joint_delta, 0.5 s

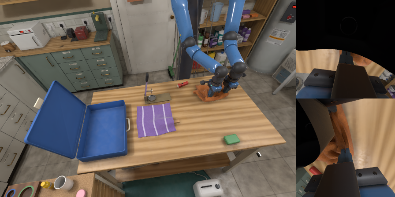R joints -20 24 64 1 -92 -70, 534 -45 59, -7 0 -100, 100 0 -7, 3. L joints -17 20 70 1 -94 -73, 522 77 57, -7 0 -100, -100 0 7, 2. Torso joints 839. Base. Camera 1151 -527 837, -66 3 -75, 14 99 -8

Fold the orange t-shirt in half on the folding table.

R508558352514553488498 L507546379509539492498 B500500500
